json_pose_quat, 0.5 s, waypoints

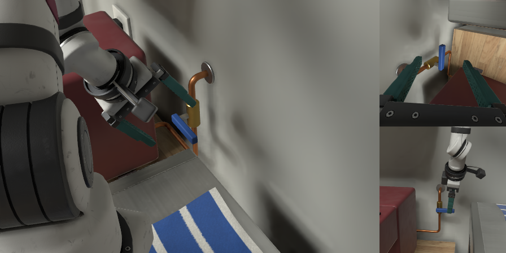R 380 39 1142, 47 -30 -83, -56 62 -55, 80. Camera -193 -179 1660, 72 23 -66, 26 -96 -5
{"arm": {"position": [0.380, 0.039, 1.142], "rotation": [0.166, -0.365, 0.884, -0.241], "gripper": 0.080}}

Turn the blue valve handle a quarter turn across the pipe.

{"done": true}
